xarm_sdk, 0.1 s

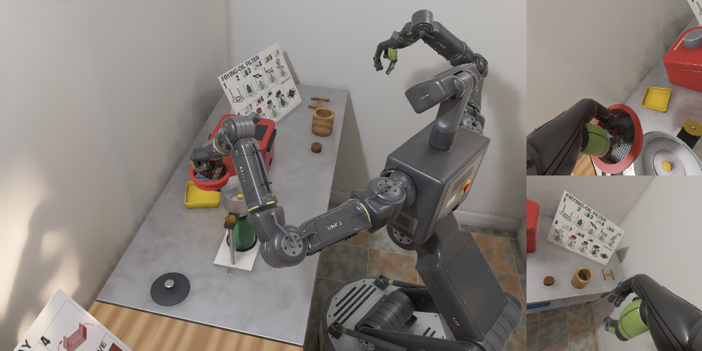R 402 -310 344, -1 0 -100, 99 -16 -1, 25, tips 15 27 124, 24 67 125, 6 67 125, -10 40 66, -21 39 59. L 432 477 288, 1 1 -100, -97 -23 -2, 5, tips 15 -39 124, 23 -58 125, 6 -59 125, -10 -43 56, -22 -42 51. Base. Camera -319 1006 1049, 55 -53 -65, -70 -72 0
right.set_servo_cartesian([402.4, -310.1, 344.3, -179.4, 0.2, 81.0])
right.set_gripper_position(220)
right.move_thumb(15.3, 26.9, 124.2)
right.move_index(23.5, 66.8, 125.0)
right.move_middle(5.8, 66.6, 125.1)
right.move_ring(-10.2, 40.2, 65.8)
right.move_little(-21.3, 39.3, 59.3)
left.set_servo_cartesian([431.7, 477.1, 288.4, -179.1, 0.4, -76.5])
left.set_gripper_position(42)
left.move_thumb(15.2, -38.6, 124.1)
left.move_index(23.2, -57.6, 124.9)
left.move_middle(5.6, -59.1, 125.1)
left.move_ring(-10.1, -43.4, 55.8)
left.move_little(-21.9, -41.8, 50.9)
base.move(0.0, 0.0, 0.0)

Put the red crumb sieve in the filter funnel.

right.set_servo_cartesian([402.3, -310.3, 344.4, -179.4, 0.2, 81.0])
right.move_thumb(15.5, 26.0, 124.3)
right.move_index(23.3, 67.0, 125.1)
right.move_middle(5.6, 66.6, 124.7)
right.move_ring(-10.3, 40.3, 65.6)
right.move_little(-20.9, 39.4, 59.5)
left.set_servo_cartesian([397.4, 442.7, 287.7, -179.6, 0.1, -76.1])
left.set_gripper_position(0)
left.move_thumb(16.6, -52.1, 119.5)
left.move_index(21.9, -50.9, 122.4)
left.move_middle(5.5, -52.1, 122.0)
left.move_ring(-10.3, -43.7, 55.6)
left.move_little(-21.5, -41.8, 50.9)
